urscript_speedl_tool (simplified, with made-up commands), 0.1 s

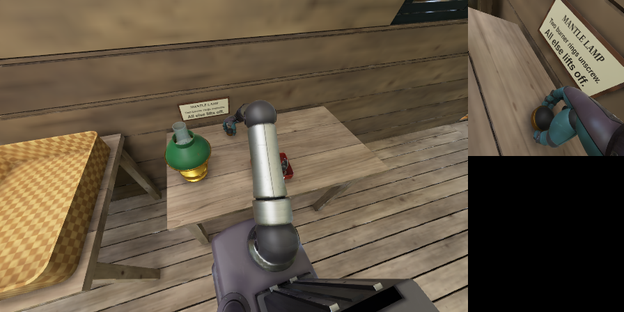R -25 706 754, 0 100 0, -74 0 67, 49, tips 15 13 125, 24 77 126, 7 77 126, -10 40 66, -21 39 60. Base. Head -17 52. Camera 730, 0 79 62, 100 0 0

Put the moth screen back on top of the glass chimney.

speedl(in_tool([0.002, 0.002, -0.013, 0.00, 0.00, 0.00]), a=5)
rq_move(167)
set_thumb([0.001, 0.054, -0.012])
set_index([0.000, -0.029, -0.003])
set_middle([0.000, -0.023, -0.001])
set_ring([0.000, 0.000, -0.020])
set_little([0.010, 0.000, -0.020])
set_base([0.000, 0.000, 0.00])
set_head([0.00, 0.00])
